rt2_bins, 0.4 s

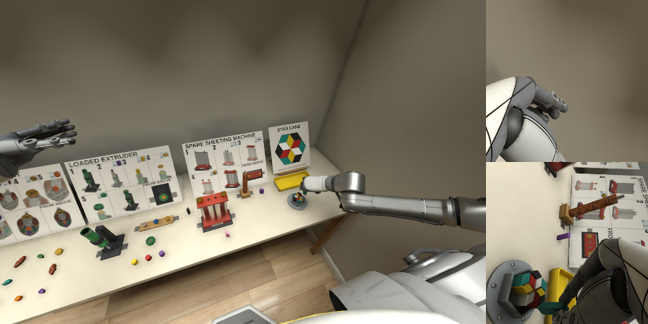R 514 -471 97, 45 -26 -85, 50 86 0, 1, tips 16 37 134, 18 62 135, 7 48 68, -11 46 60. L 598 288 516, 44 -90 -1, -89 -44 12, 104, tips 9 10 133, 25 -112 135, 7 -113 135, -11 -113 131. Base. Camera 133 -26 730, 71 -23 -67, -30 -95 0

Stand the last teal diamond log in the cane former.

0 129 128 125 126 127 125 254 128 128 128 128 128 128 128 128 128 128 128 128 128 128 128 128 128 128 0 128 128 128 128 128 128 128 128 128 128 128 128 128 128 128
